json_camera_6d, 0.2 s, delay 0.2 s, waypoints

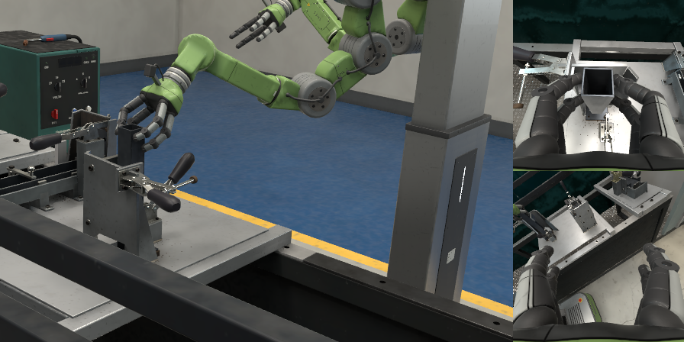R -32 -415 2365, -71 61 -34, -43 -1 90, 126, tips 18 -74 147, 18 74 147, -18 74 147, -18 -74 147. L -260 -70 1606, -51 77 -39, -79 -24 56, 37, tips 18 25 147, 18 -28 147, -18 -28 147, -18 25 147. Camera 1442, 7 -95 -31
{"right": {"position": [-0.032, -0.415, 2.365], "rotation": [-0.551, -0.789, -0.272, -0.435, -0.007, 0.900], "gripper": 0.126, "thumb": [0.018, -0.074, 0.147], "index": [0.018, 0.074, 0.147], "middle": [-0.018, 0.074, 0.147], "ring": [-0.018, -0.074, 0.147]}, "left": {"position": [-0.260, -0.070, 1.606], "rotation": [-0.338, -0.592, -0.731, -0.790, -0.244, 0.563], "gripper": 0.037, "thumb": [0.018, 0.025, 0.147], "index": [0.018, -0.028, 0.147], "middle": [-0.018, -0.028, 0.147], "ring": [-0.018, 0.025, 0.147]}}

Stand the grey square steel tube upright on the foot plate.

{"right": {"position": [-0.031, -0.415, 2.366], "rotation": [-0.549, -0.790, -0.272, -0.435, -0.008, 0.900], "gripper": 0.126, "thumb": [0.018, -0.074, 0.147], "index": [0.018, 0.074, 0.147], "middle": [-0.018, 0.074, 0.147], "ring": [-0.018, -0.074, 0.147]}, "left": {"position": [-0.259, -0.093, 1.595], "rotation": [-0.339, -0.593, -0.730, -0.789, -0.243, 0.564], "gripper": 0.049, "thumb": [0.018, 0.035, 0.147], "index": [0.018, -0.036, 0.147], "middle": [-0.018, -0.037, 0.147], "ring": [-0.018, 0.035, 0.147]}}
